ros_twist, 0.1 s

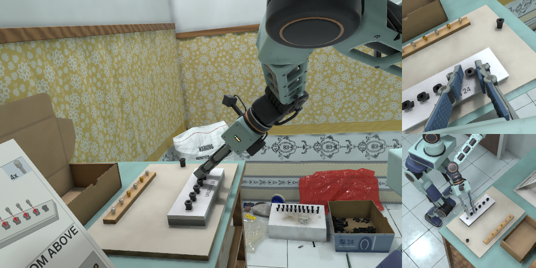R 462 -264 65, 65 -36 -67, -49 -87 0, 29. Base. Camera 456 513 396, 1 -96 -29, -99 2 -11

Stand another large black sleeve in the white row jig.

twist: {linear: {x: -0.004, y: -0.004, z: -0.001}, angular: {x: -0.05, y: -0.01, z: -0.01}}
gripper: {position: 0.035}
cmd_vel: {linear: {x: 0.000, y: 0.000}, angular: {z: 0.00}}
